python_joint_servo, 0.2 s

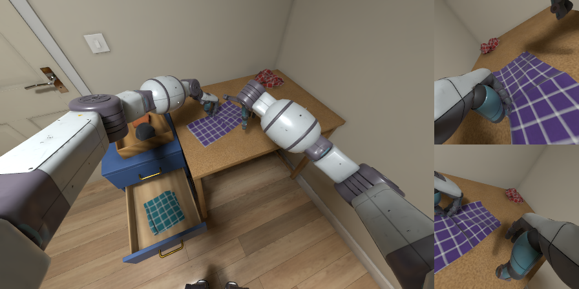R joints 62 28 -52 98 17 -94 69, 772 -122 923, -1 0 -100, 91 -41 0, 74, tips 21 11 153, 30 106 154, 6 105 154. L joints 88 20 -92 46 99 -37 -26, 931 79 819, 0 0 -100, -72 70 0, 0, tips 22 -51 151, 30 -69 153, 6 -70 153. Torso joints 524. Base. Head 3 52. Camera 157 4 1492, 62 3 -78, 5 -100 0
right.servo_j([1.084, 0.488, -0.901, 1.707, 0.298, -1.642, 1.199])
right.gripper.move(0.074)
right.move_thumb(0.021, 0.011, 0.153)
right.move_index(0.030, 0.106, 0.154)
right.move_middle(0.006, 0.105, 0.154)
left.servo_j([1.527, 0.341, -1.610, 0.800, 1.730, -0.640, -0.458])
left.gripper.move(0.000)
left.move_thumb(0.022, -0.051, 0.151)
left.move_index(0.030, -0.069, 0.153)
left.move_middle(0.006, -0.070, 0.153)
torso.move(0.524)
base.move(0.000, 0.000, 0.000)
head.move(0.049, 0.902)

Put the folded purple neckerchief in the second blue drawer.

right.servo_j([1.085, 0.488, -0.901, 1.708, 0.298, -1.643, 1.199])
right.gripper.move(0.075)
left.servo_j([1.538, 0.351, -1.617, 0.824, 1.717, -0.645, -0.434])
left.move_thumb(0.025, -0.068, 0.144)
left.move_index(0.029, -0.056, 0.148)
left.move_middle(0.007, -0.066, 0.151)
head.move(0.047, 0.899)
